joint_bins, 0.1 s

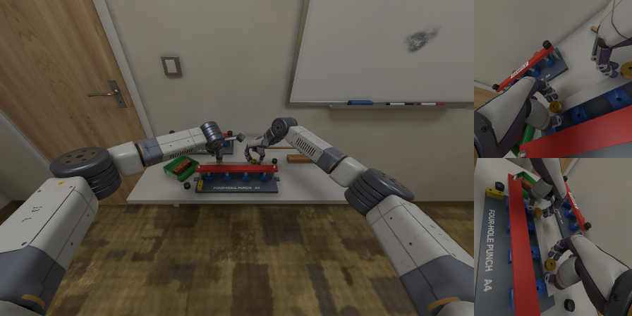R joints 74 20 -66 58 80 -62 -21, 715 -78 58, 0 0 -100, 62 79 0, 34, tips 15 22 124, 24 71 125, 6 71 125, -10 40 66, -21 39 60. L joints 86 20 -92 72 54 -68 66, 714 82 56, 0 0 -100, -99 -11 0, 34, tips 15 -22 124, 24 -71 125, 6 -72 125, -10 -40 66, -22 -39 59. Torso joints 558. Base. Head 0 38. Camera 136 0 526, 79 0 -62, 0 -100 0

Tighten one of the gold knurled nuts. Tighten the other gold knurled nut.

131 119 132 107 139 115 92 65 128 128 128 128 128 128 128 128 128 128 128 128 128 128 128 127 121 129 121 125 113 148 68 128 128 128 128 128 128 128 128 128 128 128 128 128 128 128 128 128 128 128 128 128
